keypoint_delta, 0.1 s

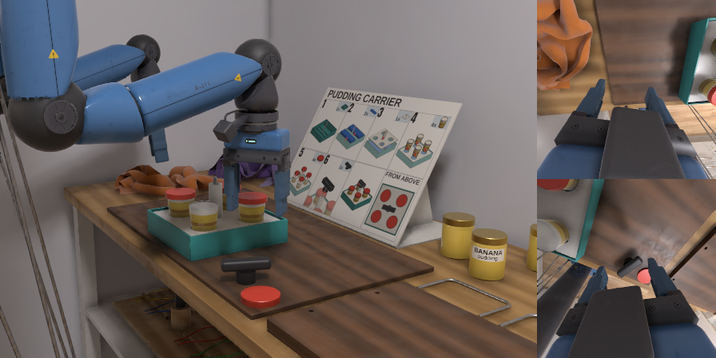R -18 268 972, 0 100 1, 94 1 -35, 73. L -243 261 1378, 12 99 3, 28 -1 -96, 73. Base. Camera 393, 0 23 97, 100 0 0

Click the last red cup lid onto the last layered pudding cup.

R502508450499501487505500508 L500500500 B500500500
